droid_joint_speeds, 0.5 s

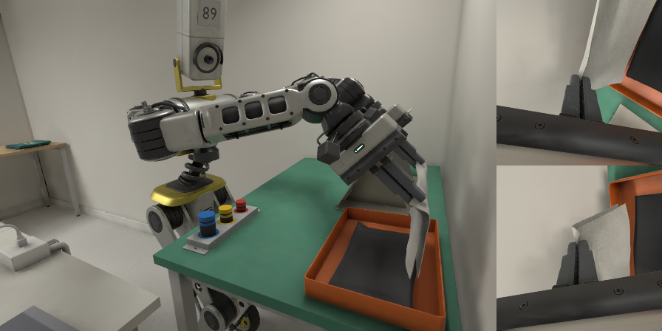R joints 89 33 -80 69 -117 59 -56, 701 -202 196, 70 8 -70, -70 -8 -71, 2. L joints 101 3 -102 59 -116 66 -20, 676 17 196, 70 8 -71, -71 -8 -71, 2. Torso joints 349. Base. Camera 757 -666 366, -61 75 -25, 79 61 -7

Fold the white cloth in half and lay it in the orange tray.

[0.00, 0.00, 0.00, 0.01, 0.00, 0.00, 0.01, 0.96, 0.00, 0.00, 0.00, 0.00, 0.00, 0.00, 0.00, 0.99, 0.000, 0.000, 0.000, 0.000]
